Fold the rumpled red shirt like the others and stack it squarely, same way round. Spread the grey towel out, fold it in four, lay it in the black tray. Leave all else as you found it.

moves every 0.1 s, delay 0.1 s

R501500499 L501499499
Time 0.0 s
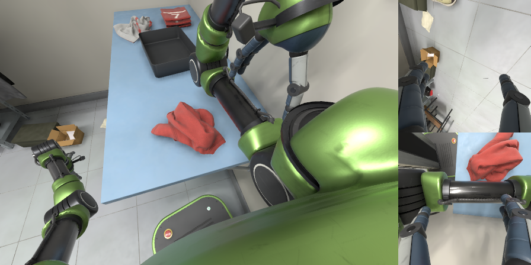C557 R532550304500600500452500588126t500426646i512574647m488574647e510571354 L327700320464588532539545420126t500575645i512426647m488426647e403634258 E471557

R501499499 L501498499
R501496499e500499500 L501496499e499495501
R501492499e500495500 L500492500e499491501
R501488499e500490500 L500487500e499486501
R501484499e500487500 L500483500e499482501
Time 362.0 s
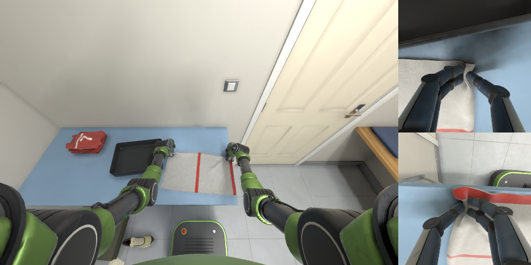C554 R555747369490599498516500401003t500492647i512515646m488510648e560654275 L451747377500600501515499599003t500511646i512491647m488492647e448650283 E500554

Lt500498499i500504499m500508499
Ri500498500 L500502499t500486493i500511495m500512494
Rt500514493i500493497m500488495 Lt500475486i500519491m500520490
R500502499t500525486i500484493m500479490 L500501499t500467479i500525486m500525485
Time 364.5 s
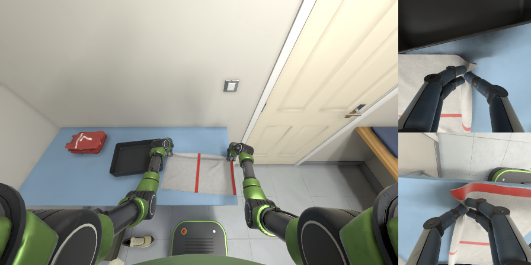C555 R555736363485599498518501402000t500495645i512509645m488509647e560657263 L451736371503600501517499598000t500508645i512495646m488495647e447655270 E500554

R500479473500499503500 L498479473500502498500
R499481470500499503500 L497482471499501498500
R499483468500499503500 L498484469499501498500
R499486467500499503500 L498486468499501498500
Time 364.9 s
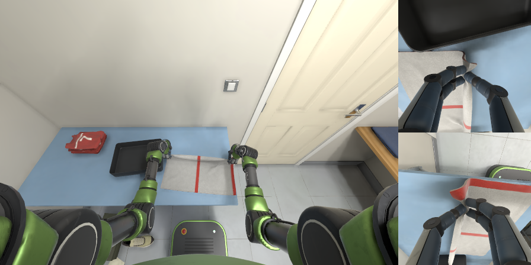C555 R555730354482598499519502402000t500495645i512509645m488509647e559659252 L450729362506600500519499598000t500508645i512495646m488495647e447658259 E500554

R499488466500498503500 L498488467500501498500
R499491466500499503500 L497491466500501498500
R499494465 L497494466500501498500
R499497465 L497497466
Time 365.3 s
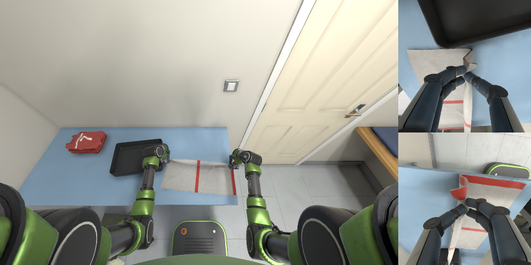C555 R554727343479598499520503402000t500495645i512509645m488509647e558660242 L449726352508600500520498598000t500508645i512495646m488495647e447660248 E500554

R499499465 L498499465
R499500465499501500500 L498501465499499500500
R498502465499501499500 L498502465499498501500
R498504465499502499500 L498505466
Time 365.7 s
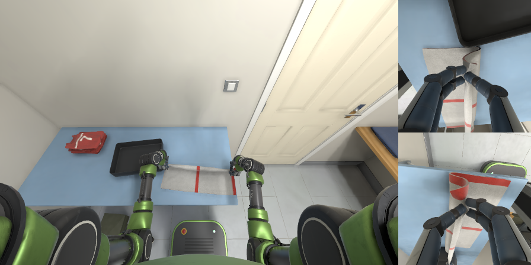C555 R554727332479598498519503402000t500495645i512509645m488509647e556659231 L449726341508600500519498598000t500508645i512495646m488495647e448660238 E500554

R498507465500502498500 L498508466500498501500
R499511467 L498512467500498500500
R499516469500502498500 L497516469500498500500
R499521472 L498520473500498500500
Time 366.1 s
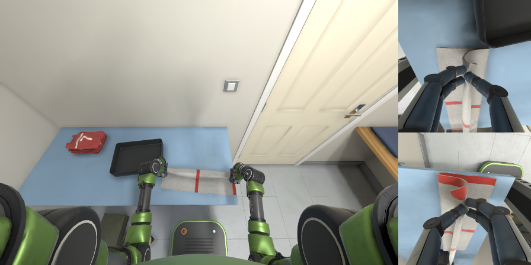C554 R554730322480598499517502402000t500495645i512509645m488509647e555658222 L448730331508600500517499599000t500508645i512495646m488495647e449659229 E500554

R499524476499502498500 L498524478500498501500
R500525482499502498500 L499525483500498501500
R500523487 L499523488500498501500
R500519492500502499500 L500520492
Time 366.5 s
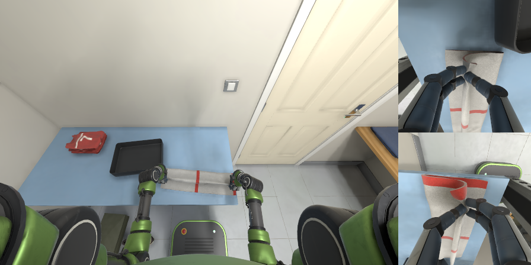C554 R553738316482598498515501401000t500495645i512509645m488509647e555657218 L448737325507600500515499599000t500508645i512495646m488495647e449658225 E500554

R500515495 L500515495
L500509497500499500500
hold
hold
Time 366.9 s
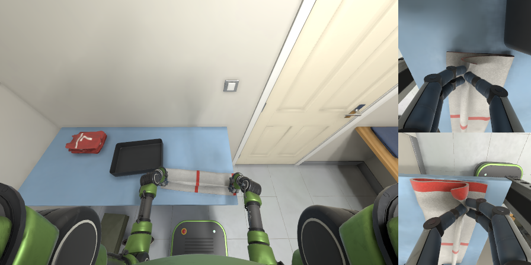C554 R553741314482598498514501401000t500495645i512509645m488509647e555657218 L448741323507600500514499599000t500508645i512495646m488495647e449658225 E500554

hold
R500500499502501499500 L500499499502500501500
R500500499503501499500 L500499499504499501500
R500499498506502498500 L500499499507498502500
R500498498508503497500 L500499499509497502500
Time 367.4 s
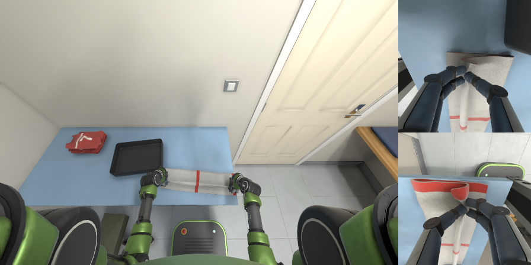C555 R553742314483599501513504401000t500495645i512509645m488509647e555656216 L448741323506600503513496599000t500508645i512495646m488495647e449658223 E500554

R500498497512505496500 L500498498513497502500
R500498497514505496500 L499498497515496503500
R500498497516506496500 L499498497517496503500
R500498497516505495500 L500499498517496503500
